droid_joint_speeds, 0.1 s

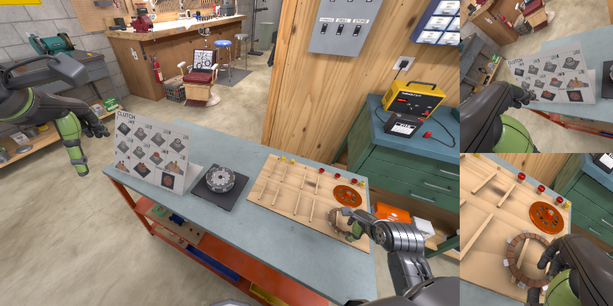R joints -28 17 40 125 21 -75 28, 268 -478 52, 6 10 -99, 68 -73 -3, 16, tips 17 25 106, 17 69 108, 7 44 74, -10 40 66, -21 39 59. L joints 103 53 -66 122 80 -101 65, 423 192 427, 0 0 -100, -100 0 0, 96, tips 15 12 123, 21 -106 124, 4 -106 125, -13 -107 122, -28 -104 102. Torso joints 462. Base. Camera 102 -19 657, 72 -16 -67, -22 -97 0

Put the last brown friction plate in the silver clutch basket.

[0.03, -0.09, -0.04, -0.04, -0.16, 0.04, 0.08, 0.83, 0.000, 0.000, 0.000, 0.000, 0.000, 0.000, 0.000, 0.000, 0.000, 0.000, 0.000, 0.000, 0.000, 0.000, 0.000, 0.00, 0.00, 0.00, 0.00, 0.00, 0.00, 0.00, 0.00, 0.000, 0.000, 0.000, 0.000, 0.000, 0.000, 0.000, 0.000, 0.000, 0.000, 0.000, 0.000, 0.000, 0.000, 0.000, 0.000, 0.000, 0.000, 0.00]
